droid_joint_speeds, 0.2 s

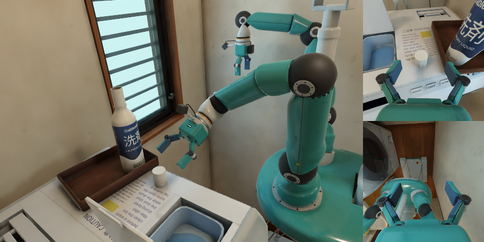R joints -21 10 78 -19 99 19, 414 -197 141, 0 0 -100, 0 -100 0, 96. L joints -3 -9 135 -90 75 119, 355 451 66, 26 85 -46, 96 -29 0, 96. Torso joints 520. Camera -40 851 457, 57 -69 -44, -80 -60 -10

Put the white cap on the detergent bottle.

[0.00, 0.00, 0.00, 0.00, 0.00, 0.00, 0.00, 0.04, 0.01, 0.05, 0.00, 0.03, 0.07, 0.00, 0.000]
